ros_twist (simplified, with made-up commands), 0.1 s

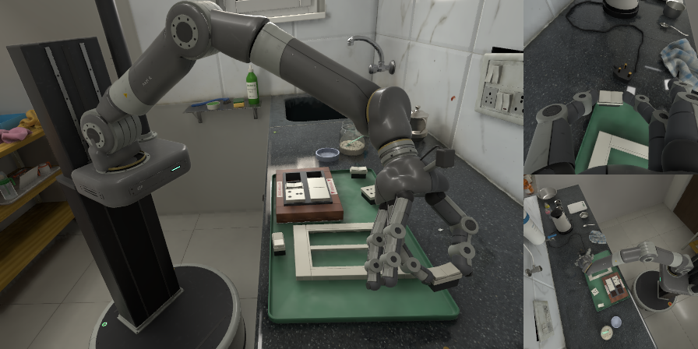R 866 18 87, 53 -56 -64, -69 -72 5, 39, tips 0 -33 175, 30 103 173, 0 30 178, -30 98 175. Base. Camera 864 -397 444, -54 70 -46, 82 57 -9

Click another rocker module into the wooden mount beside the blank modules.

twist: {linear: {x: -0.047, y: 0.027, z: 0.021}, angular: {x: 0.02, y: 0.03, z: 0.62}}
gripper: {position: 0.024}
thumb: {thumb_x: 0.000, thumb_y: 0.000, thumb_z: 0.000}
index: {index_x: 0.000, index_y: -0.027, index_z: 0.015}
middle: {middle_x: 0.000, middle_y: 0.000, middle_z: 0.000}
ring: {ring_x: 0.000, ring_y: -0.021, ring_z: 0.013}
cmd_vel: {linear: {x: 0.000, y: 0.000}, angular: {z: 0.00}}
